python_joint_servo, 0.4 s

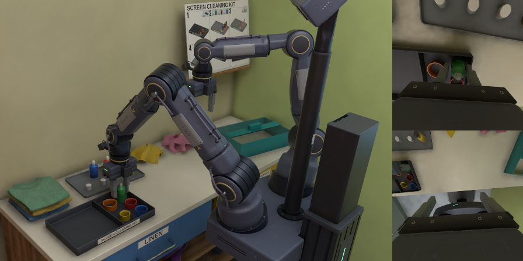R joints -52 27 -10 85 -10 83 45, 377 28 292, 0 0 -100, 0 -100 0, 110. L joints 8 33 -7 101 -23 43 3, 457 317 40, 0 0 -100, 1 -100 0, 41. Torso joints 501. Base. Camera -549 1070 854, 61 -68 -41, -72 -69 7
right.servo_j([-0.902, 0.473, -0.174, 1.475, -0.179, 1.441, 0.782])
right.gripper.move(0.110)
left.servo_j([0.144, 0.570, -0.124, 1.769, -0.407, 0.756, 0.052])
left.gripper.move(0.041)
torso.move(0.501)
base.move(0.000, 0.000, 0.000)

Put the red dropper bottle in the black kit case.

right.servo_j([-0.903, 0.472, -0.174, 1.476, -0.179, 1.441, 0.783])
left.servo_j([0.122, 0.503, -0.113, 1.749, -0.389, 0.849, 0.041])
